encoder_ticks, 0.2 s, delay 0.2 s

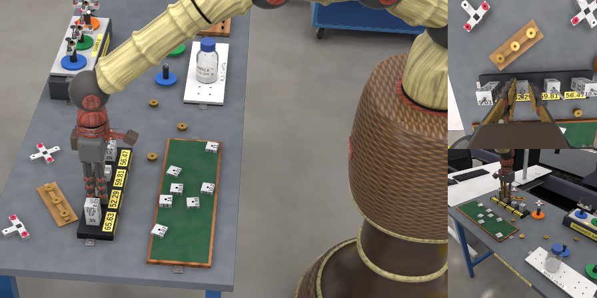R joints -15 60 14 53 0 53 17, 789 199 46, 0 0 -100, -3 -100 0, 27. Torso joints 212. Camera 529 1379 1231, -1 -75 -66, -100 -3 4
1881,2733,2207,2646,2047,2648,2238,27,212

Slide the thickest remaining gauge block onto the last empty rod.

1881,2733,2208,2647,2047,2644,2238,37,212
